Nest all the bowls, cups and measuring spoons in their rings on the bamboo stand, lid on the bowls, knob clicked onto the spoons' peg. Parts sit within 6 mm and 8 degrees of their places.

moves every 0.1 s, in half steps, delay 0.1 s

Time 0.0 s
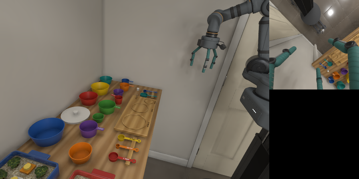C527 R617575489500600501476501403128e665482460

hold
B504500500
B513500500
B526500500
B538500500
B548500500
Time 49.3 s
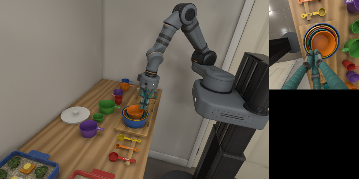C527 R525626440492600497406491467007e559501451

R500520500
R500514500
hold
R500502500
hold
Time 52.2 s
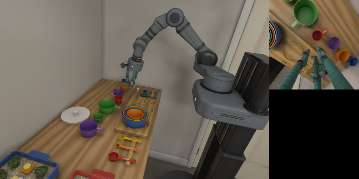C527 R501620500484598509409482537032e553509484

R463558578503530510500
R472566551502522508500
R482558525503514505500
R490542509503508503500
R496522499
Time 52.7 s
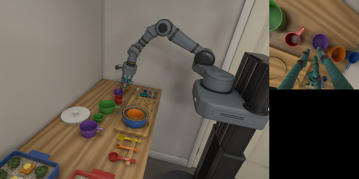C527 R493635516482597514420477556032e545522491

R499506498501502502500
R500500500
hold
hold
hold
hold
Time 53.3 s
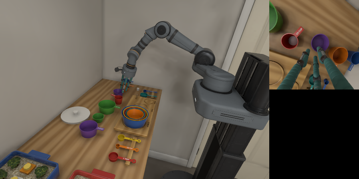C527 R493636516481597514421476557032e545522491

R498516501
R495530503
R495532503
R495522503500500500468
R499512502
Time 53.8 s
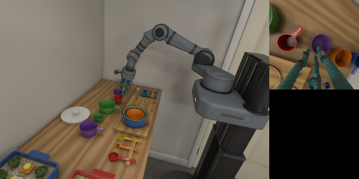C527 R492642517481597514421476557030e543527492

R498506501
R500502500
hold
hold
hold
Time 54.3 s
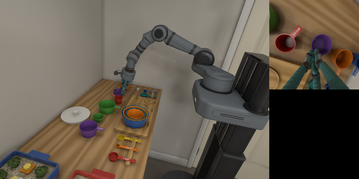C527 R492643517481597514421476557007e543527492

hold
R500480500
R499456498
R504424491e524450488
R508404477499500496500e533436477
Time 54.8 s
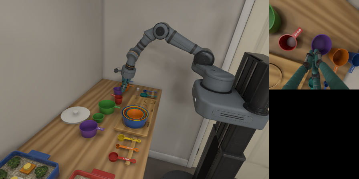C527 R492634516480597514421476557006e546521490

R516400452497500495500
R524412427497500495500
R533434406497500495500
R540456392496500493500
R542474383496500493500
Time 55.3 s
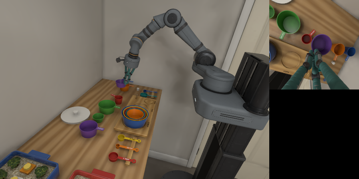C527 R499613496484598512420480557006e556503478

R543486381496500493500
R543494381496500491500
R544498379496500491500
R544502379496500493500
R543506379494500493500
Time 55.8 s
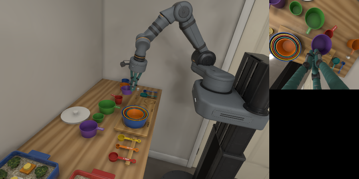C527 R510611464489599509419486558006e560497462

R543508381
R542512383497500495500e509502442
R538516395497500495500e502510446
R533518413e498508453
R522520441497500497500e498510468
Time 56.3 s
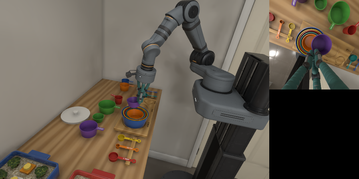C527 R521615434493600507419490558006e561497447

R512520466
R507514486
hold
hold
hold
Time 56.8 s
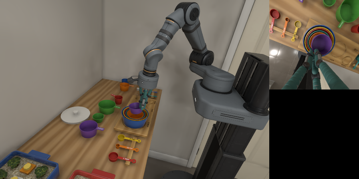C527 R522617430494600506419492558006e561499444

hold
R498520501
R498538499
R498546499
R500544500
R500534500501500502500
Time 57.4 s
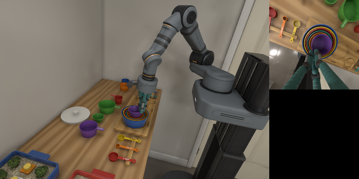C527 R522625430495600506419492558006e556505441

R500522500
R500510500
hold
hold
R500496500500500500516
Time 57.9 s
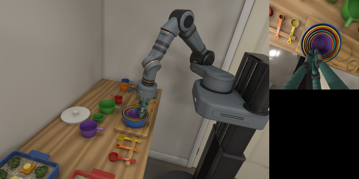C527 R522630430494600506419491558006e555507440

R500492500
hold
hold
hold
R500500500
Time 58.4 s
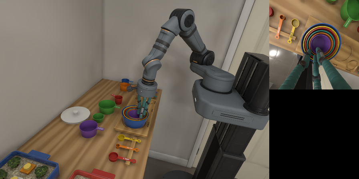C527 R522629430494600506419491558022e556506441

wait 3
R498486501
R490470501500496500509
R464468505499490502500
R433474512499484504500
R405480517502478506500
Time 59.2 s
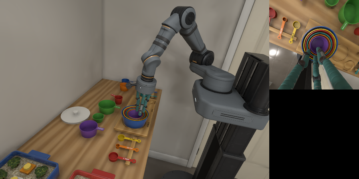C527 R517623431492600505416491554031e554504443

R387488518502470508500
R381498519501464510500
R381506521501462512500
R388522521504464514500
R399540518504466514500
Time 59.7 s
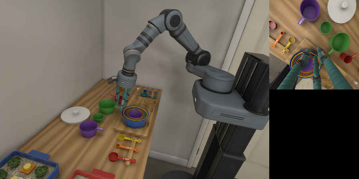C527 R486622436484599503405484526031e539511447

R424558512503472512500
R451568509503480510500
R476558504502488506500
R490540501501494504500
R496520499
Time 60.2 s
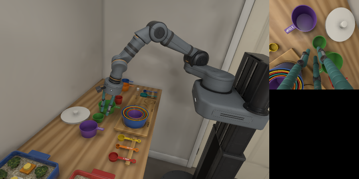C527 R472637439478597501403478507031e529524447

hold
R500500500501500502500
hold
R502500499
hold
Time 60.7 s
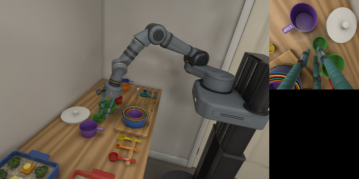C527 R471638439476597502403476506031e529524447

hold
hold
R494514502
R490530501
R492532500
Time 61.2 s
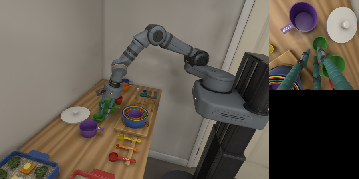C527 R470641439476597502403476506031e527527446

R494524500500500500468
R496512501
R498506501
hold
hold
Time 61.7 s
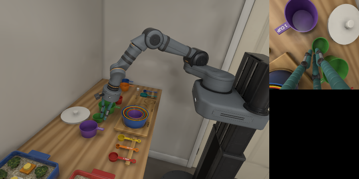C527 R469645439476597502403476506007e526530446

hold
hold
hold
R500482500
R500460500
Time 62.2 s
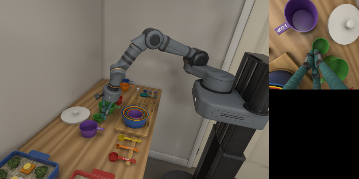C527 R469644439476597502403476506005e526529446

R506434498499500498500
R514416498501500496500
R528408497500500492500
R548412495499500490500
R573430495499500490500
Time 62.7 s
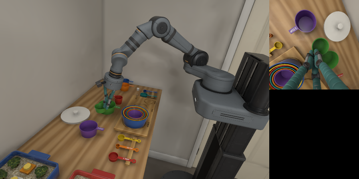C527 R475622438480598502402480506005e535512448

R595450493499500488500e562450508
R610470492499500488500
R614484493501500487500
R614498493501500487500
R610506494499500488500
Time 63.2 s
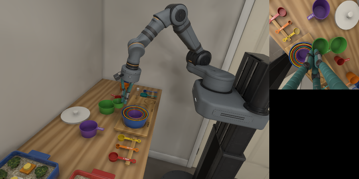C527 R503614436489599502401489506005e552500449

R598512495499500490500
R581516495500500492500
R553522496
R526522497
R510514499
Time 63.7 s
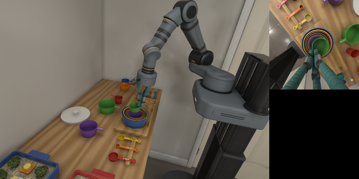C527 R522619435494600501400494506005e559498448

R504504501499500498500
hold
hold
hold
R500518500
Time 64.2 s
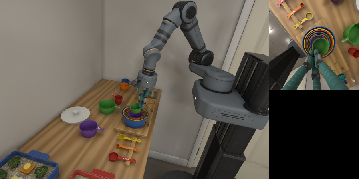C527 R522619435495600501400495506005e558498448

R501536502
R501542502
R501538502
R502530499
R500520500
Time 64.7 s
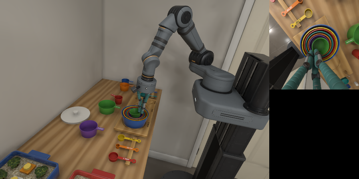C527 R522629435495600501400495506005e553504446

R500510500
hold
hold
hold
R500496500500500500516
R500492500
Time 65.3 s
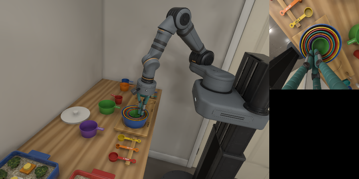C527 R522630435495600501400494506006e553505445

hold
hold
hold
hold
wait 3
R499480502
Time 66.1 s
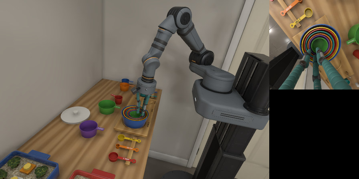C527 R522629435495600501400495506022e553504446

R493462506500498500510
R475458523500492500500
R454462543498488501500
R432474565499482502500
R418486580499476502500
